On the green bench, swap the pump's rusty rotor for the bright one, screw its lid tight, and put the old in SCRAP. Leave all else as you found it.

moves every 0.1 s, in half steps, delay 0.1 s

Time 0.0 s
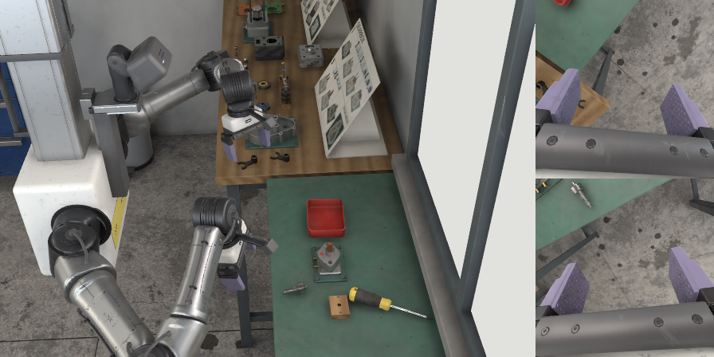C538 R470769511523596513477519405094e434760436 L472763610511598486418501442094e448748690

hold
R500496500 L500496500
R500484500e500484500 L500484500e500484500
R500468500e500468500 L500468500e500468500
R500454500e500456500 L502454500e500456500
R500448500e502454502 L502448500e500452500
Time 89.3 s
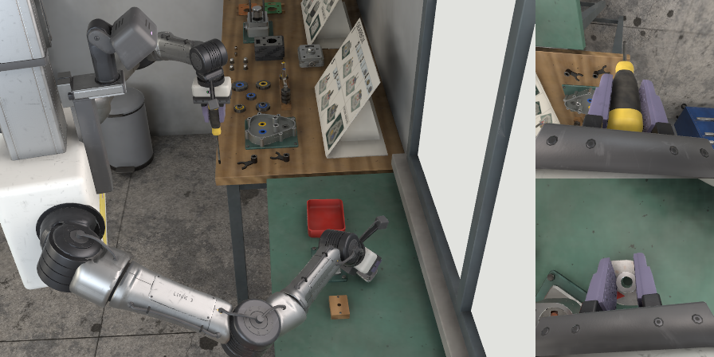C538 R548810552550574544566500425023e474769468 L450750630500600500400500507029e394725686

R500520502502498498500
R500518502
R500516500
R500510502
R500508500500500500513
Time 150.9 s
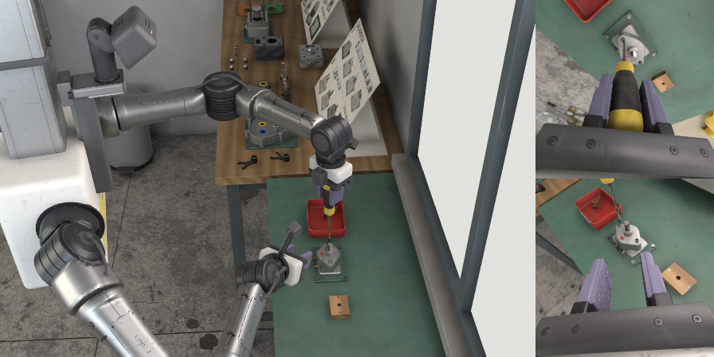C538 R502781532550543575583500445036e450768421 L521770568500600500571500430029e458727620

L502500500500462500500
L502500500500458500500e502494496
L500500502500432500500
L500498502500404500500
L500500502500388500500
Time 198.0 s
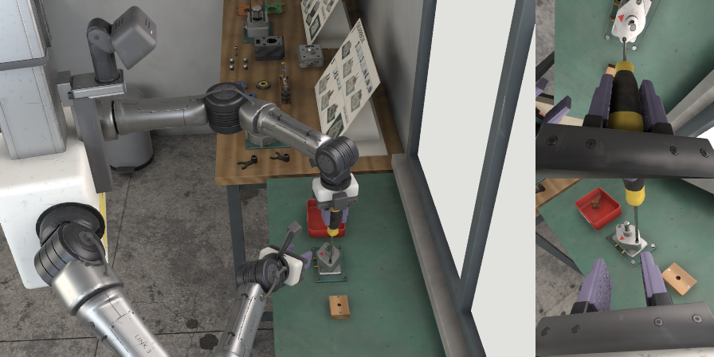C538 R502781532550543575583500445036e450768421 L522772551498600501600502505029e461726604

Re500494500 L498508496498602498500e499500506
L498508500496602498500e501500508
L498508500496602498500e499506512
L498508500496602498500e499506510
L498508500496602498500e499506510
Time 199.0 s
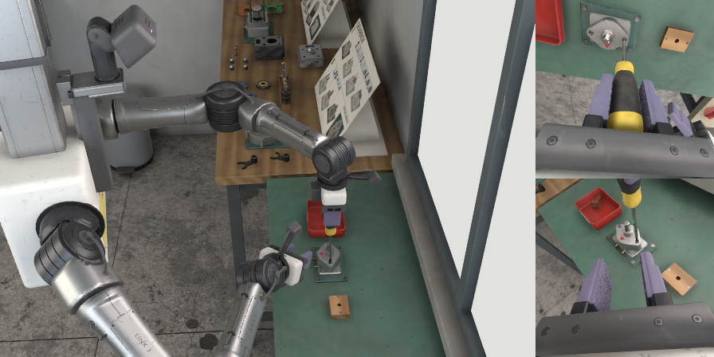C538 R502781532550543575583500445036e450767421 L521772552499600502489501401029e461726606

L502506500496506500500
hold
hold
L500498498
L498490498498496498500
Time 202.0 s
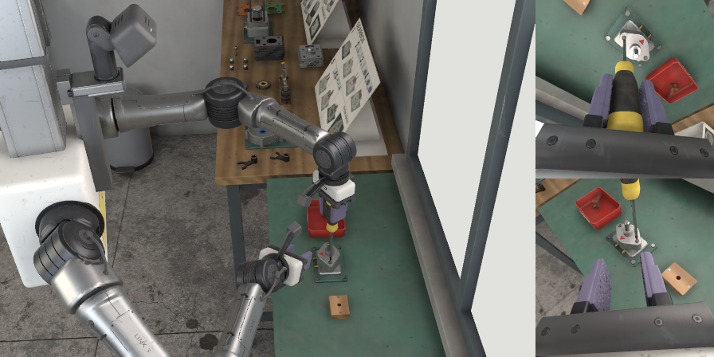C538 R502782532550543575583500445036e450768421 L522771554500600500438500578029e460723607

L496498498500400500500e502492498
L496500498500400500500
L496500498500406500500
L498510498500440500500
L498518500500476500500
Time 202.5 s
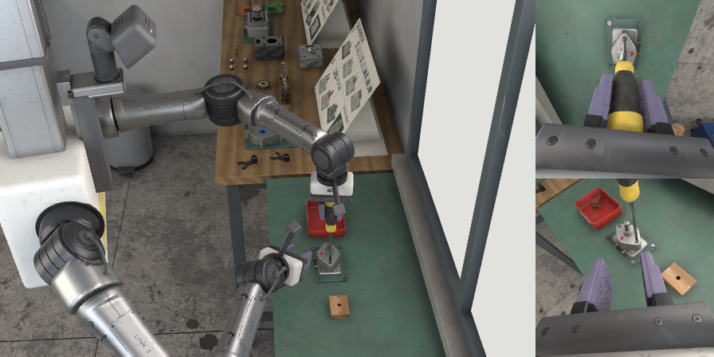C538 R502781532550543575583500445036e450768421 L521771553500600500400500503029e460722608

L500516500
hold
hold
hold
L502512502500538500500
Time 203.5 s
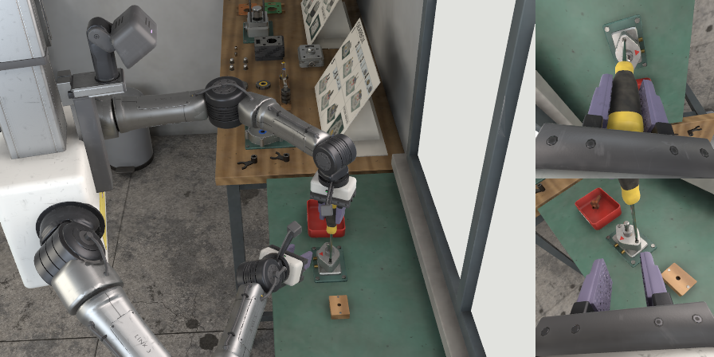C538 R502781532550543575583500445036e450768421 L522772553499600500416500554029e460724607

L506508501500596500500e503504490
L504508500500594498500e503498494
L504508498500594498500
L504508498500596498500
L504508498500596498500
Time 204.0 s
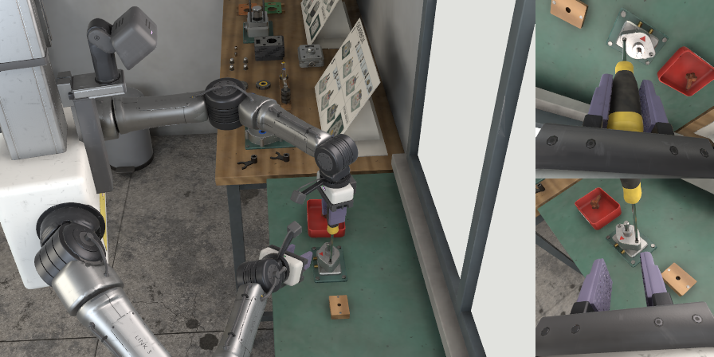C538 R502781532550543575583500445036e450768421 L523772553498600500483500598029e461724605

L504508496500596498500
L500508496500596496500e502502498
L500508496500592496500
L502508498500572498500
R500500500 L500500500500490500500
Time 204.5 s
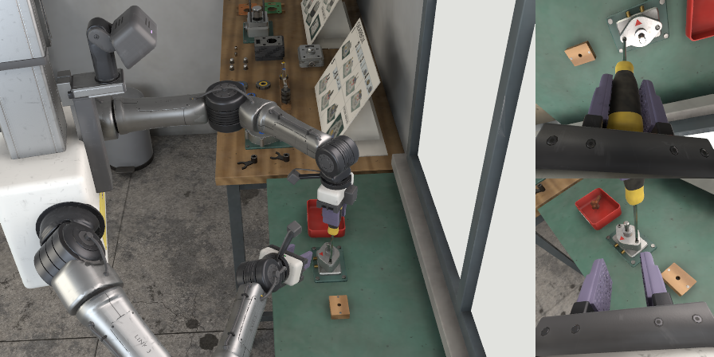C538 R502781532550543575583500445036e450768421 L523772552499600500553501585029e461725605

L498500502
hold
hold
hold
L500504500
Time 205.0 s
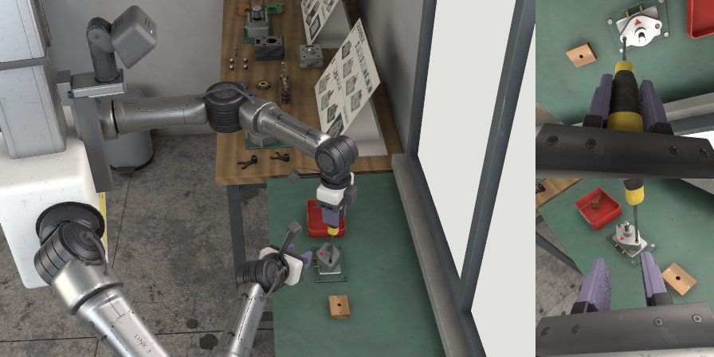C538 R502781532550543575583500445036e450768421 L523772552499600500549501587029e461725605

L500508500500506500500
L498508498500536500500
L498508496500568500500e500502496
L499508494500586500500e498500496
L498508498498584500500e500498500
L500508498498558500500e500506500
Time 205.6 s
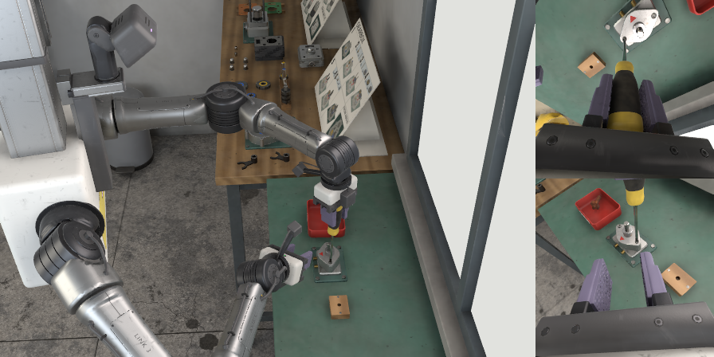C538 R502781532550543575583500445036e450767421 L523772552498600500577501563029e461725604

L500508500e498506504
L498508500500510498500
L498508500
hold
hold
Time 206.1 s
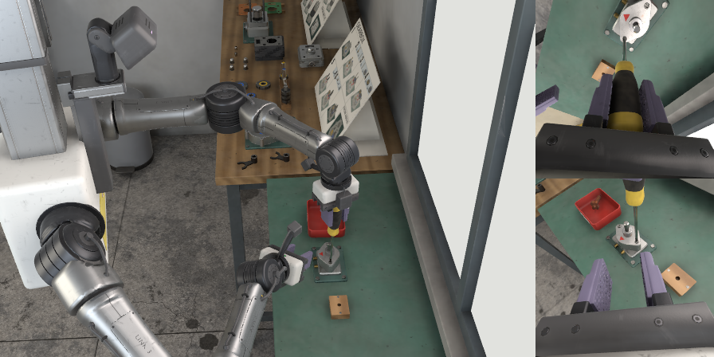C538 R503781532550543575583500445036e450768421 L523772551498600500590502543029e461725604

L500508498500538500500
L498508496500572500500
L496508498498588498500
L496508498498584498500
L496508500498558498500e502498504
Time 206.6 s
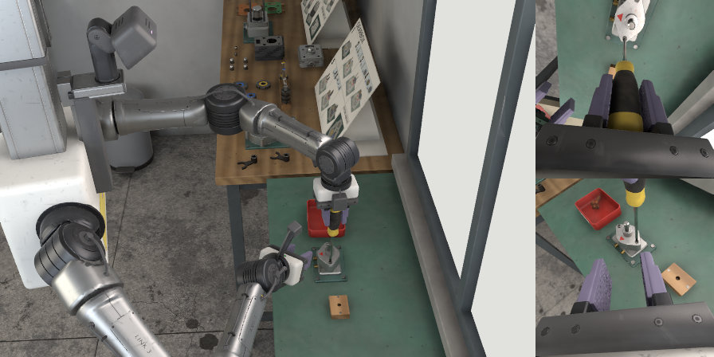C538 R503781532550543575583500445036e450768421 L522772551498600500600502509029e461726604

L498508498500528498500
L500508500500512498500
hold
L500508500
hold
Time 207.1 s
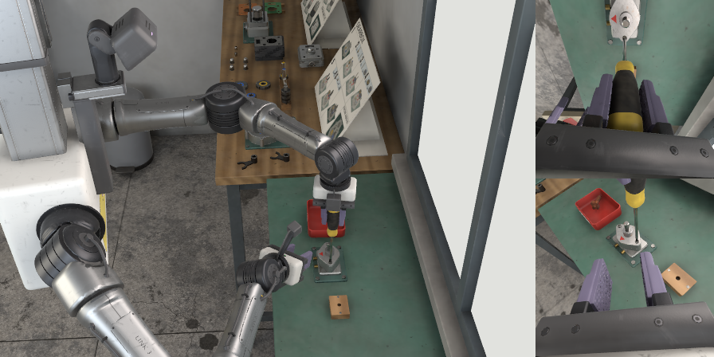C538 R502781532550543575583500445036e450768421 L522772551498600500599502486029e461725604

R500500500500500500494 L500508500500504498500
R502500498499502506500 L500508500500494498500
R508500497499504512500 L500506500500484498500
R517500494500506520500 L500498500500484498500
R523500490499508528500 L500488500
R529502489499510534500 L500472502496502496500
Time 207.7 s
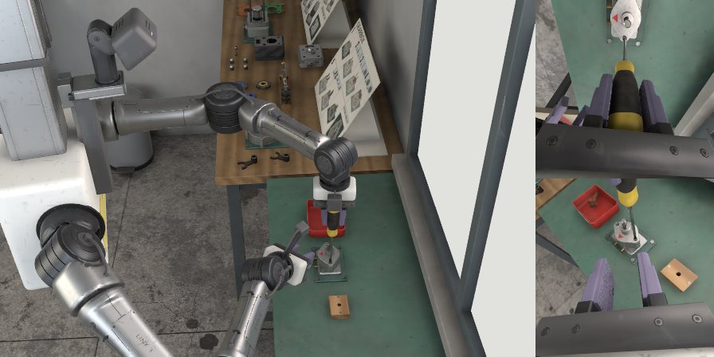C538 R505781531547548574581509442030e452767421 L522772551499600500600501494029e461725604

R531500489498512536500 L500464504493510491500
R531500491496514538500 L499472508489516485500
R529500491496516538500 L499486508488522481500
R529502493496516536500 L499494508486526477500
R529502493494518536500 L497496508486526475500
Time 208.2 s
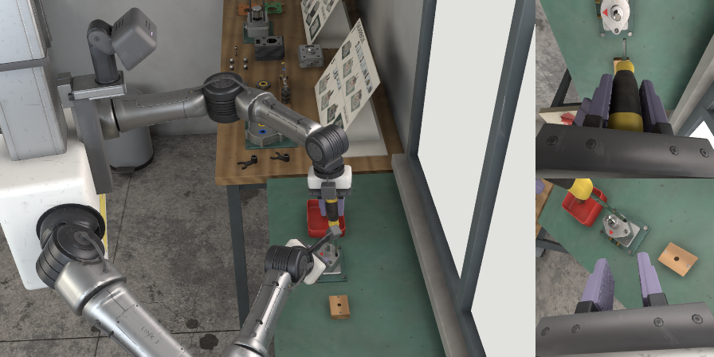C538 R512781528537564567567532433030e458762424 L522766552510599492598489482029e460723612

R529500495494518536500 L497496508489526473500e484502561
R528500497493520533500 L497496508489526471500
R528500499493520533500 L499496510489526471500
R528500501491520531500 L497496508491524471500
R528500503491520531500 L497496508493522471500
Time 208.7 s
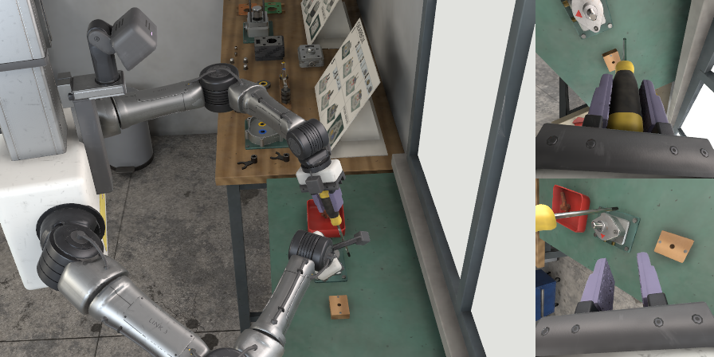C538 R520781527525578557540545420030e465758433 L521765554533591476583460462029e455725629

R526500505491522531500 L497496508493522473500
R525498507489524531500 L499498508494516479500
R525498509489524529500 L500498504497510486500
R525498511487524529500 L500498500
R525500513487524529500
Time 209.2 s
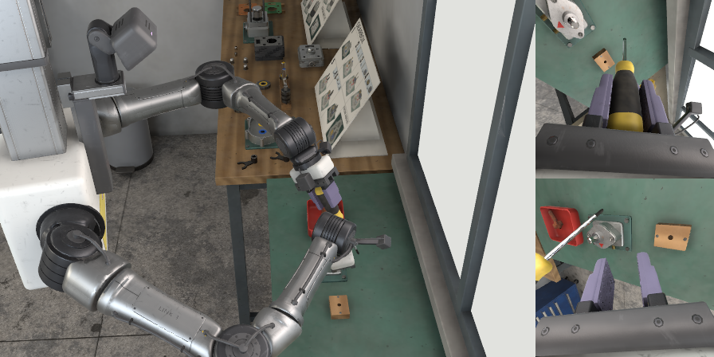C538 R526781529514587547513545412030e471756441 L521764556544584468570446454029e452728636

R524500517485526527500
R524498517485526525500
R524498519485526525500
R522500520483526524500
R522498522481526524500
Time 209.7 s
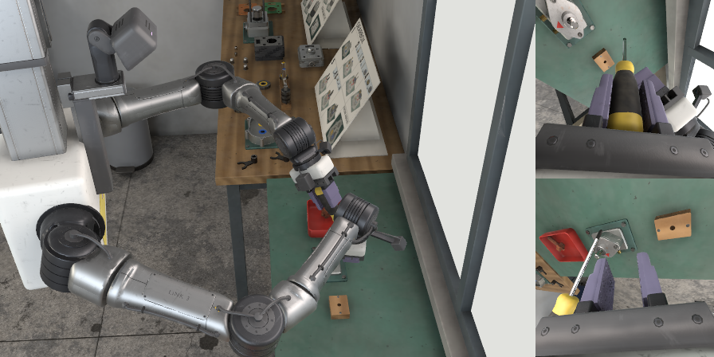C538 R532781533501594534482533407030e478751455 L521764555544584468570446454029e452728636

R522498524482526522500
R522498524482528520500
R522498524480528520500
R522498524480526518500
R520496524482524516500
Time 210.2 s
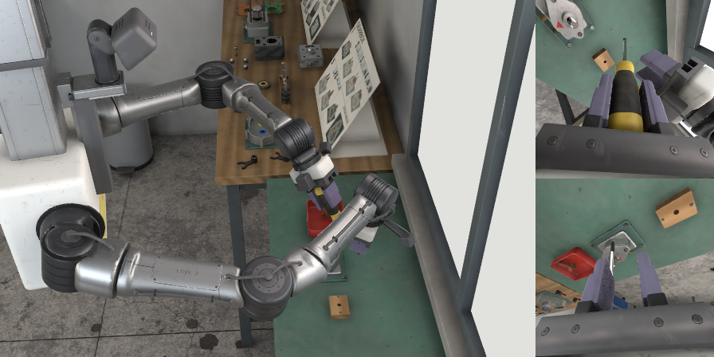C538 R538780540487598517454509412030e483744478 L521764555544584468570446454029e452728636

R514498518485518513500
R509498513489512507500
hold
hold
R502500498500500500500
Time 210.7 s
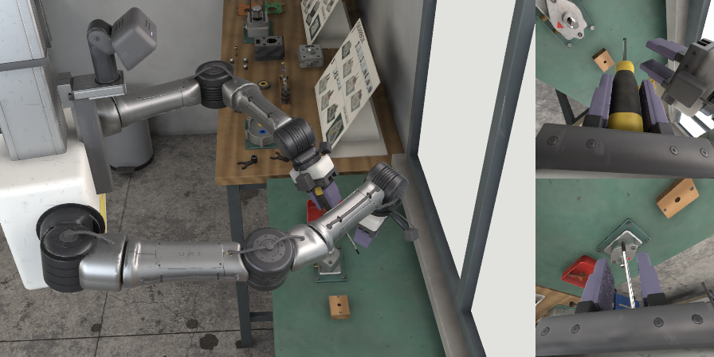C538 R541780543482598511445499417030e484741489 L521764555544584468570446454029e452728636

hold
hold
R491506507
R483512512500498498500
R472520519502498496500
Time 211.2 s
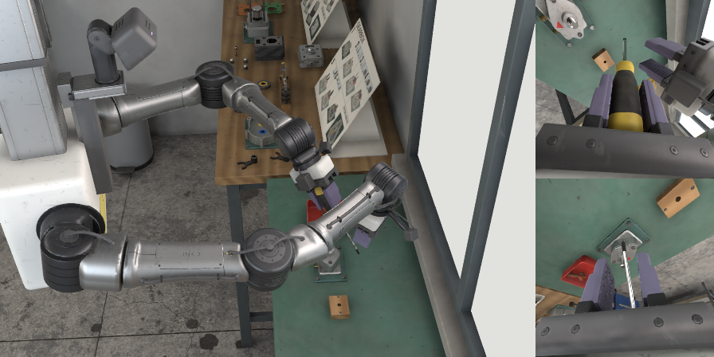C538 R540781544482598511445499416030e484741489 L521764555544584468570446454029e452728636

R468522521
R472520517
R485512513
R493506505
hold
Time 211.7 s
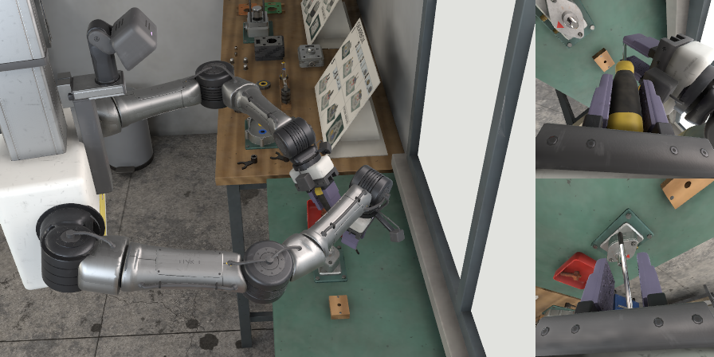C538 R534785548483598512446501416030e483746485 L521764556544584468570446454029e452728636

hold
R500500500500500500470
hold
hold
hold
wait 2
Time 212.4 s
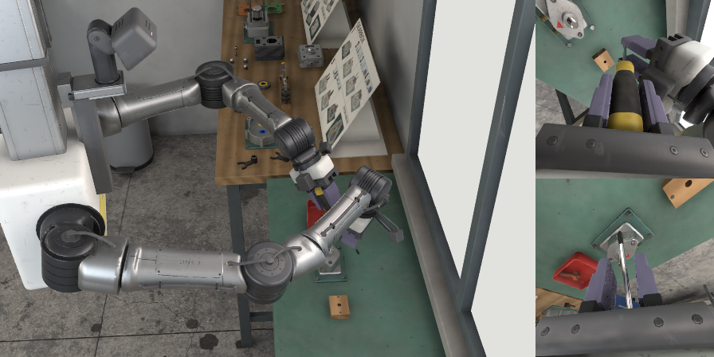C538 R534785548483598512446501416020e483746485 L521764555544584468570446454029e452728636

hold
hold
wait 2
L500500502500500500517
hold
hold
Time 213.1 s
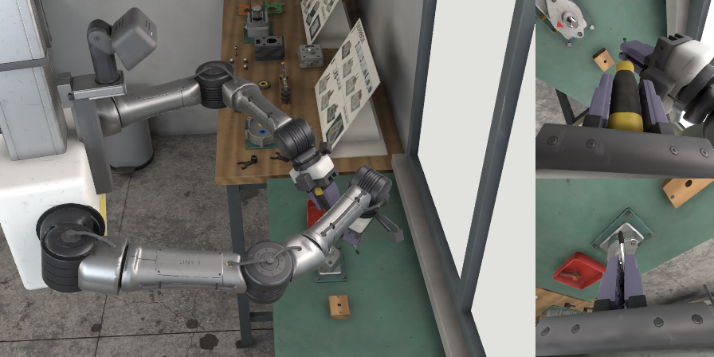C538 R534785548483598512446501416005e483746485 L521764555544584468570446454029e452728636

hold
hold
hold
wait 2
L498496500
L496488504
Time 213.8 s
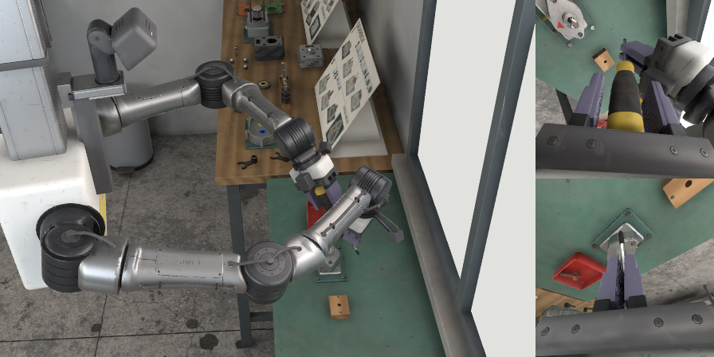C538 R534785548483598512446501416005e483746485 L521764556544584468570446454046e452728636

L487472511
L478456518
R504502498498498498500 L470444523500500500540
R509506493497498494500 L465442527500500500540e478462534
R516514484493498485500 L456448536500500500540
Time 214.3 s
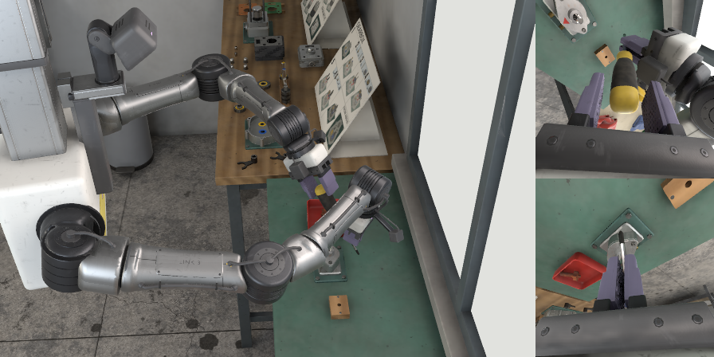C538 R534786547485598511446501416005e483746485 L515755559544584468570446454046e449722643

R525524474490496477500 L443458548500500500540
R533530467485494468500 L430470559500500500540
R538532464483494466500e501496474 L423480567500500500536
R538532464484494464500e501500474 L434486560
R538532462482494464500 L453490544
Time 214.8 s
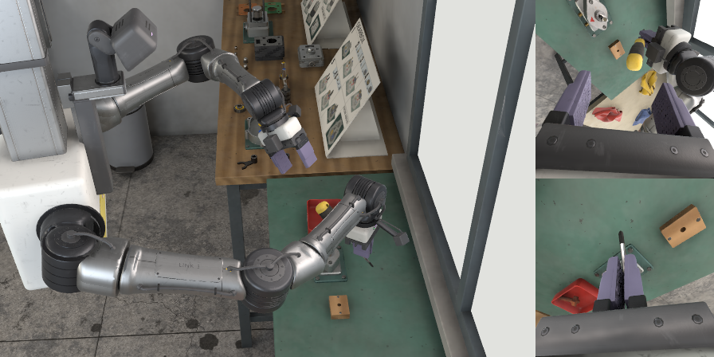C538 R541792541505600501450503414005e483747480 L501746572545584468570445454076e439718656

R538534462481494466500 L474496523
R538530462481494466500 L489498509
R540530462482494464500 L498500502
R538528464479494466500
R538530464479494466500
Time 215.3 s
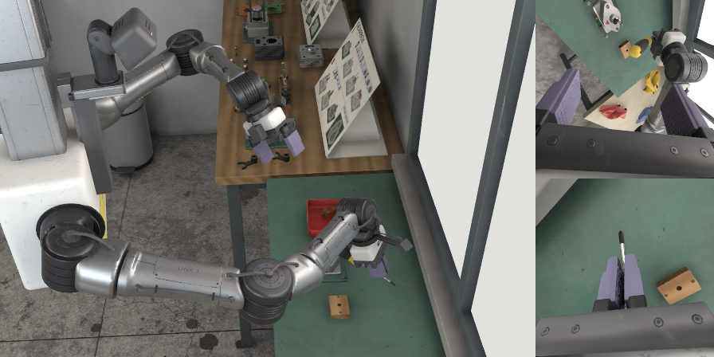C538 R551800531536592486456504410005e482749475 L494745578544584468570445454094e433718662

R538530466479494468500 L500500500
R535532469483494472500
R532530477488496479500
R525526486493498487500
R517520494497500494500
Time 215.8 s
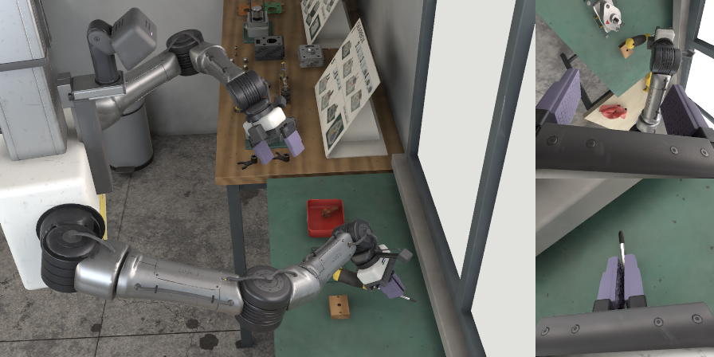C538 R560808523559576474461500408005e481753474 L494745578544584468570446454094e433718662

R508512499
R504506500
hold
hold
R500498500
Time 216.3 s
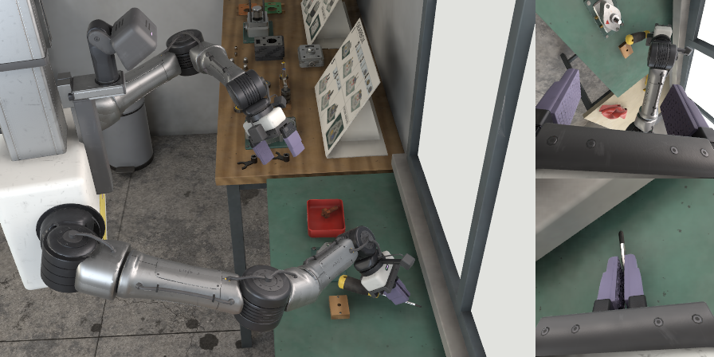C538 R562811522561574473461500408005e481755476 L494745578544584468570445454094e433718662

hold
hold
R500498500
hold
R500498500
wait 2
R504502500
R510508501
R516514502
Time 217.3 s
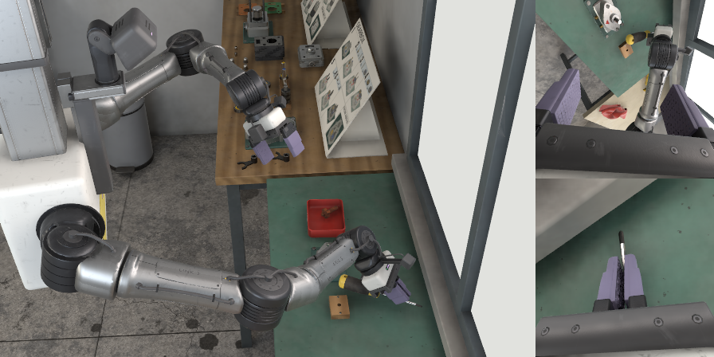C538 R563811522561574473461500408005e481755477 L494745578544584468570445454094e433718662

R520516502
R520516504500498500500
R516514502
R510512501
R506506499500500500525
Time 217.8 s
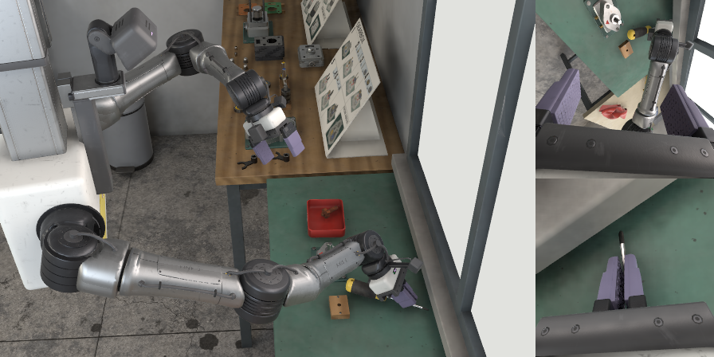C538 R568815522562574474461499408005e480757483 L494745578544584468570446454094e433718662

R502502500
hold
hold
hold
hold
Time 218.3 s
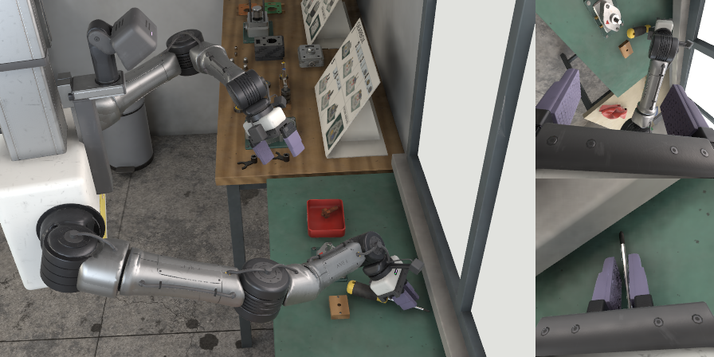C538 R568816523562574474461499408022e480757484 L494745578544584468570445454094e433718662

hold
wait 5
R500502500
hold
hold
hold
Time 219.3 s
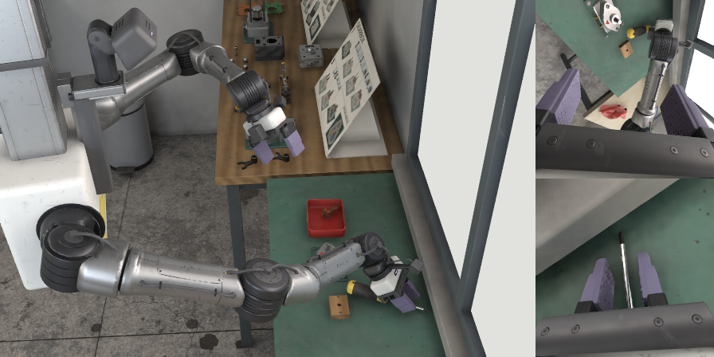C538 R568816522561574474461499408030e480757484 L494745578544584468570445454094e433718662

R496492502
R492482503500500500540
R485464505500500500540
R479450504500500500540
R468436497500500500540e509462451
R457432486500500502540
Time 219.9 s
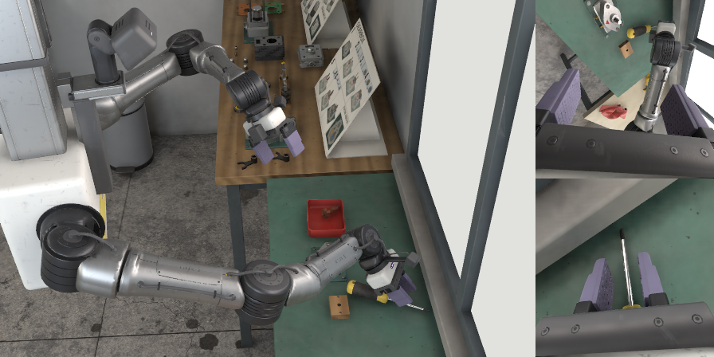C538 R565809523562574474461499408036e481754479 L494745578544584468570445454094e433718662

R448430473500500502540
R447434468500500500540
R456450473500500500500
R472468483
R487484491
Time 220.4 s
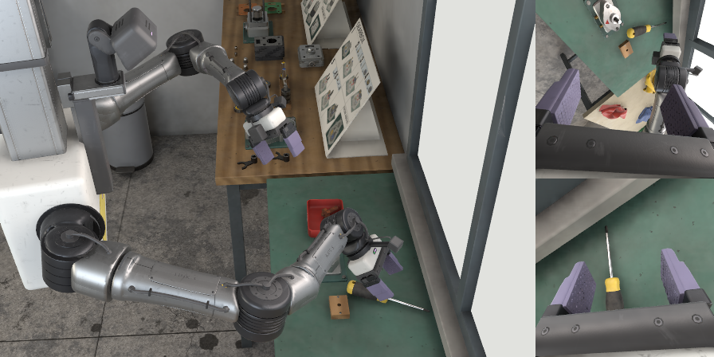C538 R553793518562574474462500408081e481745462 L494745578544584468570445454094e433718662

hold
hold
hold
hold
hold
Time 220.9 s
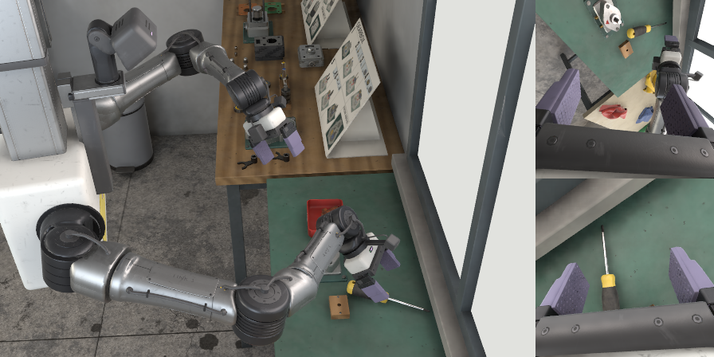C538 R551791517561574474461499408094e481744460 L494745578544584468570445454094e433718662

hold
hold
hold
hold
hold
